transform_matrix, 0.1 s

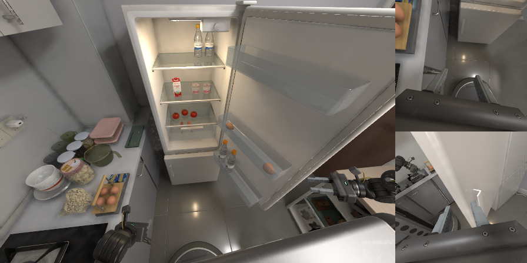R 292 -589 372, 46 77 -44, 83 -55 -11, 44. L 321 206 261, 47 -10 -87, -25 -97 -2, 63. Base. Camera 133 -18 975, 70 -14 -70, -19 -98 0
right matrix: 0.328 0.827 0.456 0.292 0.314 -0.551 0.774 -0.589 0.891 -0.111 -0.440 0.372; gripper: 0.044
left matrix: 0.845 -0.247 0.474 0.321 -0.225 -0.969 -0.103 0.206 0.485 -0.020 -0.874 0.261; gripper: 0.063
base: 0.000 0.000 0.000

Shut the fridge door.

right matrix: 0.271 0.864 0.425 0.303 0.299 -0.495 0.816 -0.597 0.915 -0.094 -0.392 0.388
left matrix: 0.845 -0.246 0.475 0.320 -0.224 -0.969 -0.103 0.207 0.485 -0.020 -0.874 0.262
